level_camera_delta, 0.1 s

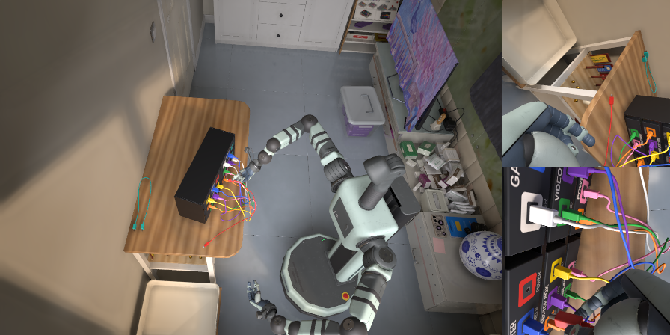R -10 1457 880, -84 11 -53, 4 99 15, 1, tips 13 30 104, 13 49 105, 6 38 53, -8 36 47. L 85 1472 375, -24 -18 95, 52 -85 -3, 15, tips 12 -20 105, 13 -59 106, 6 -37 62, -8 -34 55. Base. Camera 1658, 5 83 55, 100 -5 0

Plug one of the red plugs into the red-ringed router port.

R477509503498514495499t502513495i502486495m500500500r500500500 L500500500500500500501t500500500m500500501r500500500 B500500500
